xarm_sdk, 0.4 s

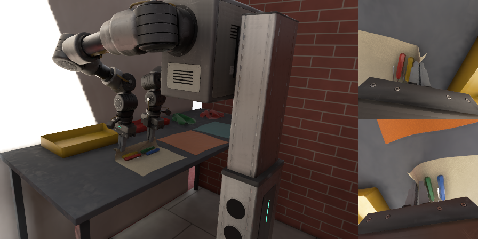R 446 -86 47, 15 0 -99, -99 0 -15, 6. L 446 83 47, 15 0 -99, 99 0 15, 2. Base. Camera -392 718 448, 62 -75 -25, -76 -64 4
right.set_servo_cartesian([446.3, -85.6, 47.5, -171.5, 0.0, -89.9])
right.set_gripper_position(48)
left.set_servo_cartesian([446.0, 83.4, 46.6, 171.6, -0.2, 90.1])
left.set_gripper_position(14)
base.move(0.0, 0.0, 0.0)

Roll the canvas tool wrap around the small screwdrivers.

right.set_servo_cartesian([433.5, -85.7, 57.4, -167.2, 0.2, -89.9])
right.set_gripper_position(40)
left.set_servo_cartesian([433.5, 83.9, 56.5, 167.3, -0.2, 90.1])
left.set_gripper_position(0)
